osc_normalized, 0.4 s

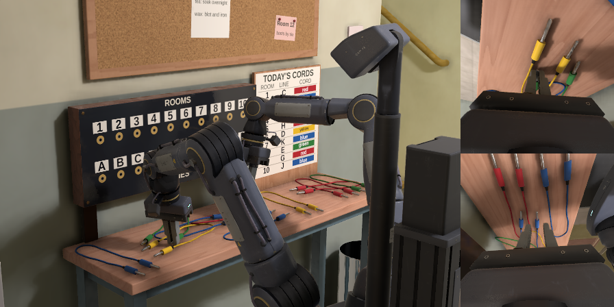R 495 -108 98, 0 26 -97, -100 0 0, 25. L 480 161 19, 11 -23 -97, 90 44 0, 5. Base. Camera -757 1141 630, 70 -67 -24, -69 -72 0

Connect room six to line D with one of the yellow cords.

[0.000, 0.000, 0.000, 0.000, 0.000, 0.000, 0.55, 0.001, 0.002, 0.007, 0.000, 0.000, 0.000, 0.64, 0.000, 0.000, 0.000]
